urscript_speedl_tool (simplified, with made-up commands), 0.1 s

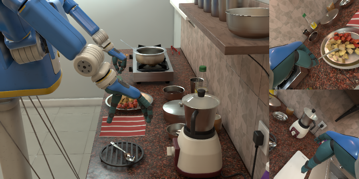R -30 448 889, 0 100 0, 100 0 9, 96, tips 15 -12 123, 21 106 124, 4 106 125. L -99 588 1766, 0 100 5, -99 -1 11, 0, tips 15 -42 124, 17 -49 125, 6 -44 67. Base. Camera 736, -1 37 93, 100 3 0

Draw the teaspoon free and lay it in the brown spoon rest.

right: speedl(in_tool([0.000, 0.000, 0.000, 0.00, 0.00, 0.00]), a=5)
right: rq_move(0)
right: set_thumb([0.000, 0.000, 0.000])
right: set_index([0.000, 0.000, 0.000])
right: set_middle([0.000, 0.000, 0.000])
left: speedl(in_tool([-0.221, 0.066, 0.032, 0.06, -0.03, -0.34]), a=5)
left: rq_move(254)
left: set_thumb([0.000, 0.000, 0.000])
left: set_index([0.000, 0.000, 0.000])
left: set_middle([0.000, 0.000, 0.000])
set_base([0.000, 0.000, 0.00])
